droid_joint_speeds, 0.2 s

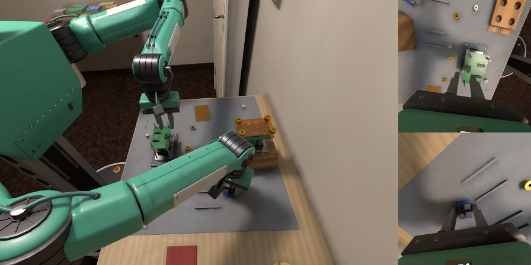R joints 91 8 -110 63 -80 73 153, 702 -18 14, 0 -1 -100, -98 18 0, 39. L joints 100 36 -99 121 95 -83 9, 465 105 138, 0 0 -100, -96 -26 0, 26. Torso joints 577. Base. Camera 707 -286 592, -21 63 -75, 97 24 -7

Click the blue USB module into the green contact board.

[0.04, 0.01, 0.02, 0.01, 0.02, 0.05, -0.09, 0.59, 0.01, 0.08, -0.04, -0.53, 0.06, -0.03, -0.54, 0.76, 0.002, 0.000, 0.000, 0.00]
